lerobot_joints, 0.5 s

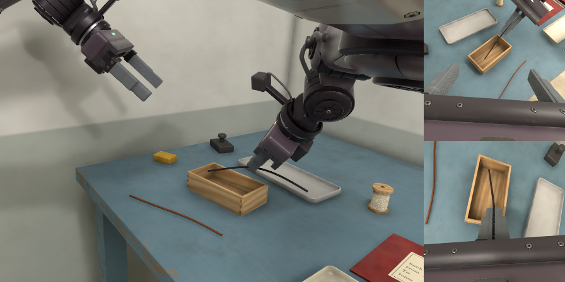R joints 80 5 -92 50 -50 21 -159, 608 130 96, 3 65 -76, 87 36 34, 2. L joints -5 54 28 126 -80 -6 -107, 469 282 221, 59 -46 -67, -62 -79 0, 110. Torso joints 736. Camera 170 -306 345, 57 75 -33, 80 -59 5
{"right_j1.pos": 80.1, "right_j2.pos": 4.7, "right_j3.pos": -92.2, "right_j4.pos": 50.4, "right_j5.pos": -49.7, "right_j6.pos": 21.2, "right_j7.pos": -159.0, "right_grip.pos": 1, "left_j1.pos": -4.6, "left_j2.pos": 54.2, "left_j3.pos": 27.8, "left_j4.pos": 126.0, "left_j5.pos": -79.8, "left_j6.pos": -6.5, "left_j7.pos": -107.1, "left_grip.pos": 100, "t1.pos": 736.3}

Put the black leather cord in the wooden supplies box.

{"right_j1.pos": 75.4, "right_j2.pos": -1.1, "right_j3.pos": -91.6, "right_j4.pos": 48.7, "right_j5.pos": -44.1, "right_j6.pos": 9.9, "right_j7.pos": -150.9, "right_grip.pos": 0, "left_j1.pos": -4.6, "left_j2.pos": 54.2, "left_j3.pos": 27.8, "left_j4.pos": 126.0, "left_j5.pos": -79.8, "left_j6.pos": -6.5, "left_j7.pos": -107.1, "left_grip.pos": 100, "t1.pos": 736.3}
